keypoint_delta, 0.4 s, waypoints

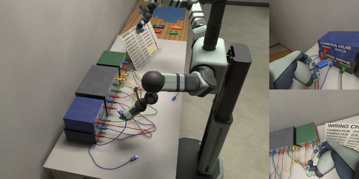R 29 711 1436, -9 53 -84, -55 68 49, 14, tips 14 20 91, 14 58 91, 6 36 62, -8 34 55. L -73 907 845, -44 81 38, 65 0 76, 0, tips 14 -30 90, 16 -44 92, 5 -38 53, -8 -36 47. Base. Camera 1867, -1 65 76, 100 1 0

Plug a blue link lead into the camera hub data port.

R501500501502497498497503502t500500500i500501500m500500500r500500500 L505511537471499469480498463t501491496i502509495m500500499r500501501 B500500500
